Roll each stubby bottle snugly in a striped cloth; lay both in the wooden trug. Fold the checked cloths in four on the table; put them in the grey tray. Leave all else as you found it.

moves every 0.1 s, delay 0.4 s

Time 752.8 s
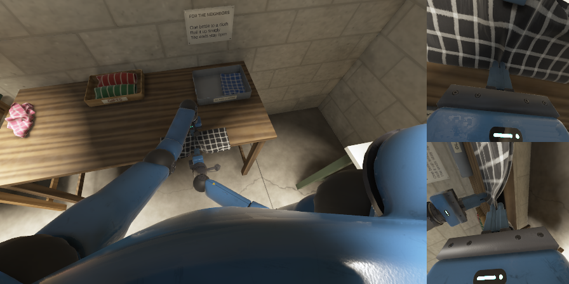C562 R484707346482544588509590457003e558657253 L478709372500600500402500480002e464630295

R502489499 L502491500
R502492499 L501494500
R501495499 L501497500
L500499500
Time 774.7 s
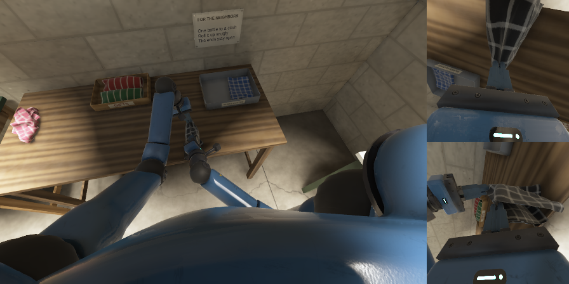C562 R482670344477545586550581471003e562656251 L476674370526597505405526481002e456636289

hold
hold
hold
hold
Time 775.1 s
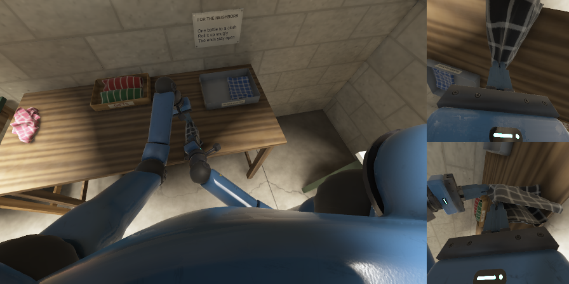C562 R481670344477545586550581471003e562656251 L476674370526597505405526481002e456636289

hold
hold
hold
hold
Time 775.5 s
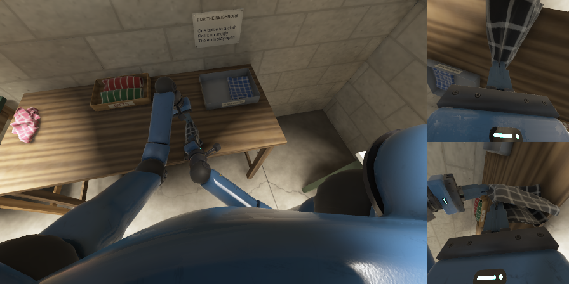C562 R481670344477545586550581471003e562656251 L476674370526597505405526481002e456636289

hold
hold
hold
hold
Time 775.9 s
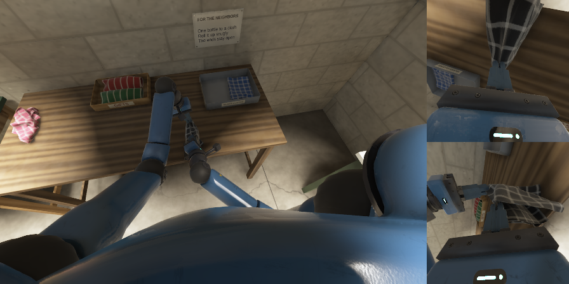C562 R482670344477545586550581471003e562656251 L476674370526597505405526481002e456636289

R500496500e500496500 L500496500e500496500
R500488500e500488500 L500488500e500488500
R500480500e500481500 L500480500e500481500
R500477499e500479500 L500477499e500479500
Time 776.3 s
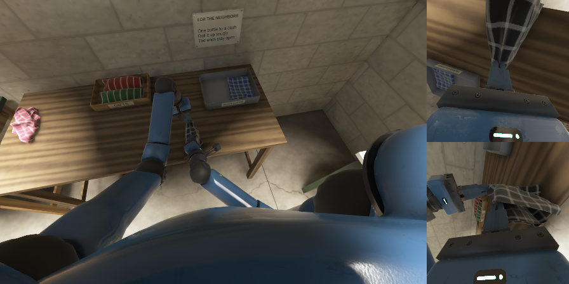C562 R482670344477545586550581471003e562656251 L476674370526597505405526481002e456636289

R500478499e500479500 L500478499e500479500
R500484499e500481500 L500484500e500482500
R500492500e500490500 L500492500e500490500
hold
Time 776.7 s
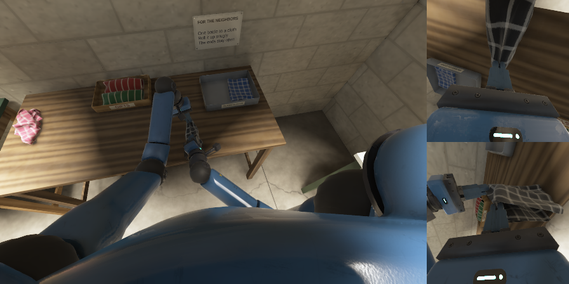C562 R481670344477545586550581471003e562656250 L476673370526597505405526481002e456636289

hold
hold
hold
hold
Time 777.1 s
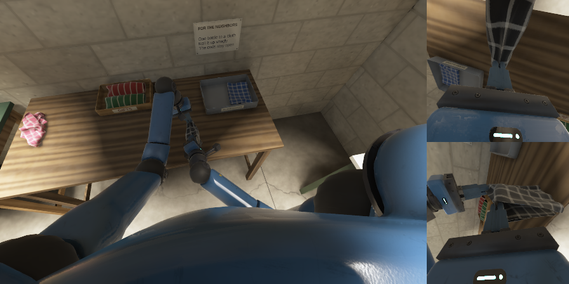C562 R481670344477545586550581471003e562656251 L476674370526597505405526481002e456636290

hold
R501500499500499501500 L500500499500498500500
R502500498499498502500 L499500497500496500500
R505500496499496503500 L498499493500493500500
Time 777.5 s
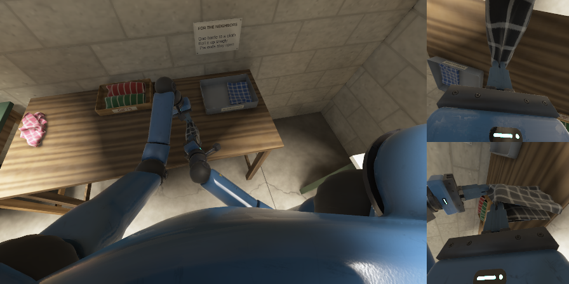C562 R482670344477545586550581471003e562656251 L476674370526597505405526481002e456636289

R506500494498494504500 L497499490500490501500
R508500492498493505500 L496499488499487501500
R509500492498492506500 L495499487499485501500
R508500492497491506500 L495498487499484502500
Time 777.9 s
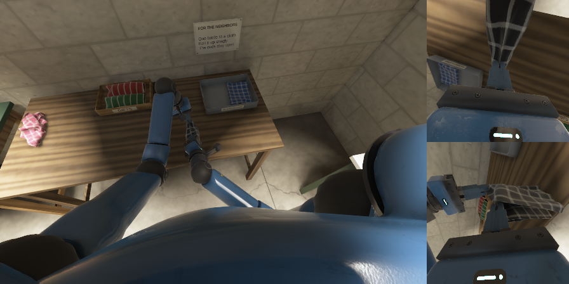C562 R482670343475545585549582471003e563656250 L476674369525597506406526478002e456637288

R507499492497491506500 L495499486499484501500
R506500493497490505500 L495500485500485500500
R505500493497490504500 L494499484500485500500
R504500493497490503500 L494499483500485500500
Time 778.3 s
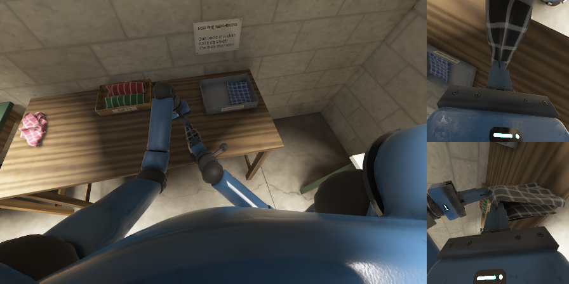C562 R485670341462546581546585473003e569655244 L474673365522597510412525460002e455641283

R503500493497489502500 L494500482501484500500
R503500494497489502500 L495500482501484499500
R503500493497489502500 L495499482501485499500
R502500493497489502500 L494499482501485499500
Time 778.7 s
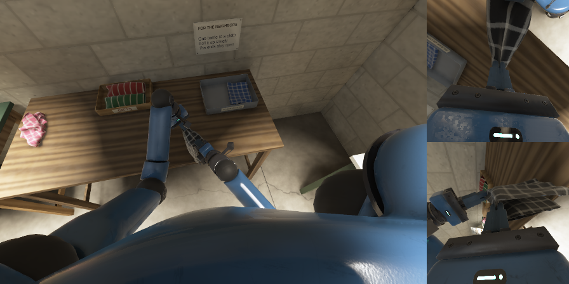C562 R488670337448546572543587476003e572654237 L472673358519597515423524440002e455646275

R502500493497489502500 L494500482500484499500
R503500493497489502500 L494500483500484499500
R503500493497489502500 L494499483501485500500
R502500494497488502500 L495499482501485500500
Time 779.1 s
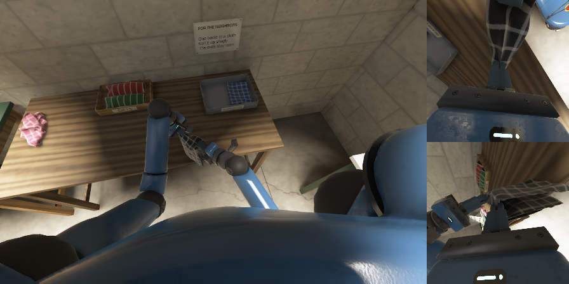C562 R490671335435547560544587479003e570653233 L470673350515597520440526424002e454650266

R502500494498488502500 L496500482501484499500
R501500495498488501500 L497500482502484500500
R501500496497487500500 L499500482502485500500
R501500496497487500500 L499500482502485500500
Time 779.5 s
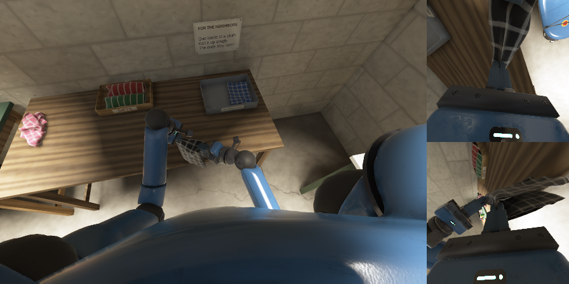C562 R491671331425547546544588482003e566653232 L467672342511596525461527412002e454653257

R501500496498487500500 L499500482502485500500
R501500496498487500500 L500500482502485500500
R501499496498487501500 L500500482502485500500
R501500496498488501500 L500500483501486500500
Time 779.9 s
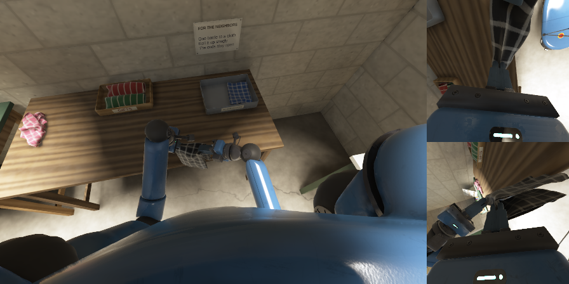C562 R491671329417547528546588487003e562655236 L466672334505595529483530406002e453655248

R501500497498490500500 L500500485501488500500
R501500498499493500500 L499500490501492500500
R501500499499496500500 L499500494500495500500
L499500497
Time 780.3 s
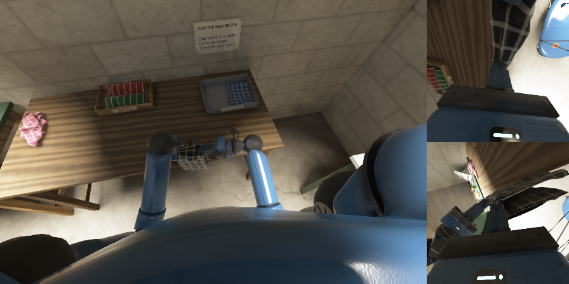C562 R492671327412547510546588494003e559656244 L466672326498594533505533406002e453656238

R501500501500500499500
hold
hold
hold
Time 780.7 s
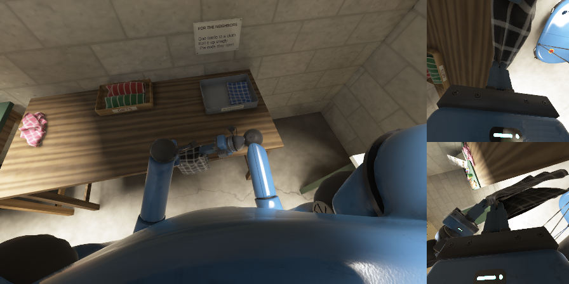C562 R492671326411546498546589497003e558657250 L466672321494594534518534408002e452657234

hold
hold
hold
hold
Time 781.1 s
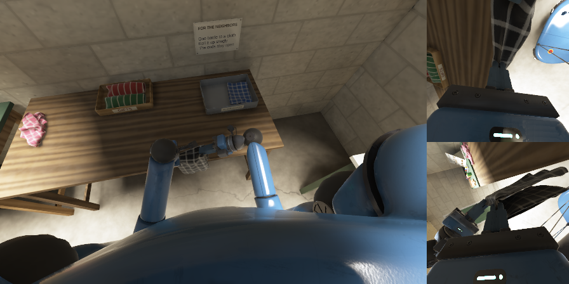C562 R492671326412547497547588498003e558657250 L466672321494594534519534408002e452657234

R501502501 L499503500
R501505501 L499506500499500500500
R501511501499502500500 L499511500498500500500
R501516502498502499500 L499516501497500500500
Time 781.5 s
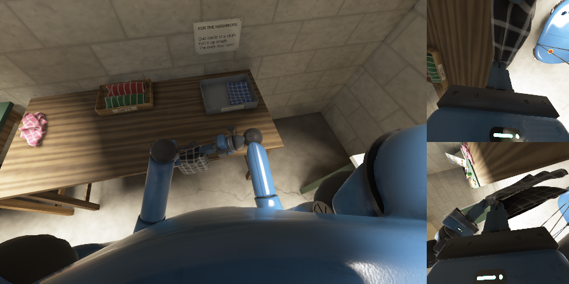C562 R492671326412547497547588498003e558657250 L466672321494594534519534408002e452657234

R501520502498502499500 L499520502496500500500
R501523503498503499500 L498522502496500500500
R501524503497503499500 L498524502496500499500
R501524503497502499500 L499524501495501499500
